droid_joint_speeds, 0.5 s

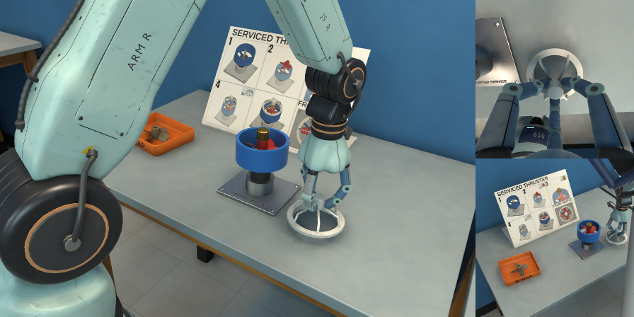R joints -1 18 113 -1 37 106, 420 6 63, 1 0 -100, -25 -97 0, 19, tips 0 -18 146, 17 9 146, -14 8 145. Torso joints 188. Base. Camera -88 -391 521, 53 68 -51, 80 -60 2

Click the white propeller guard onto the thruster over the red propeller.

[-0.07, -0.32, -0.17, -0.01, 0.49, 0.07, 0.97, 0.000, 0.008, -0.005, -0.008, -0.004, -0.007, 0.008, -0.004, -0.007, 0.000, 0.000, 0.000, 0.000]
